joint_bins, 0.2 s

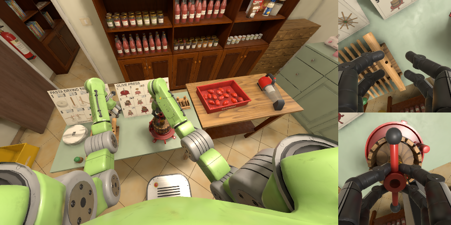R joints -26 -2 76 32 129 135 -94, 505 9 232, 0 -1 -100, -35 -94 1, 7, tips 20 -10 145, 18 13 145, -18 12 145, -18 -13 145. L joints 15 11 53 43 51 -136 102, 568 329 208, 0 0 -100, -40 -92 0, 34, tips 19 25 146, 18 -25 147, -18 -25 146, -18 25 146. Torso joints 827. Base. Head -5 56. Camera 105 -5 861, 55 -5 -83, -10 -100 0

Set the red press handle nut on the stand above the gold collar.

129 127 126 131 131 125 129 0 128 128 128 128 128 128 128 128 128 128 128 128 128 128 128 128 128 128 128 68 128 128 128 128 128 128 128 128 128 128 128 128 128 128 128 128 128 128
